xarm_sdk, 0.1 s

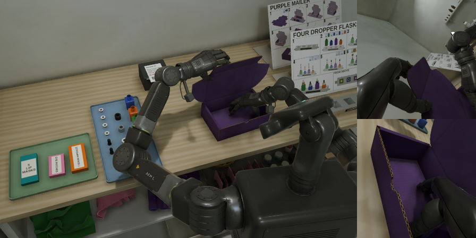R 569 -59 815, 2 2 -100, 52 85 3, 96, tips 15 -12 123, 21 106 124, 3 108 125, -12 106 121, -28 104 102. L 612 68 1043, 45 -62 -64, -4 71 -71, 71, tips 22 -7 126, 19 -93 126, 4 -93 126, -12 -97 122, -28 -97 106. Base. Camera -340 371 1838, 67 -11 -73, -15 -99 2
right.set_servo_cartesian([568.8, -58.8, 814.5, 178.1, 0.5, 148.4])
right.set_gripper_position(850)
right.move_thumb(14.8, -12.5, 122.8)
right.move_index(21.3, 105.7, 124.2)
right.move_middle(2.6, 107.6, 125.0)
right.move_ring(-12.2, 106.4, 121.5)
right.move_little(-28.3, 104.3, 102.3)
left.set_servo_cartesian([611.9, 68.0, 1043.5, -132.2, 17.2, -159.1])
left.set_gripper_position(632)
left.move_thumb(22.5, -6.8, 125.6)
left.move_index(19.1, -92.9, 125.6)
left.move_middle(3.9, -93.5, 125.7)
left.move_ring(-12.1, -96.5, 121.6)
left.move_little(-28.0, -96.8, 106.3)
base.move(0.0, 0.0, 0.0)

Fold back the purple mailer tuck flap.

right.set_servo_cartesian([568.4, -60.7, 803.6, 178.9, 0.2, 148.7])
right.set_gripper_position(790)
right.move_thumb(11.1, -3.7, 124.8)
right.move_index(21.2, 105.8, 124.4)
right.move_middle(3.2, 97.4, 127.0)
right.move_ring(-12.2, 106.5, 121.4)
right.move_little(-27.6, 104.3, 102.1)
left.set_servo_cartesian([607.9, 65.1, 1037.3, -138.8, 25.2, -164.5])
left.set_gripper_position(676)
left.move_thumb(15.0, -2.2, 124.6)
left.move_index(21.1, -92.7, 125.8)
left.move_middle(3.9, -94.6, 124.8)
left.move_ring(-12.1, -96.0, 121.8)
left.move_little(-28.0, -96.8, 106.4)
base.move(0.1, 0.1, 0.0)
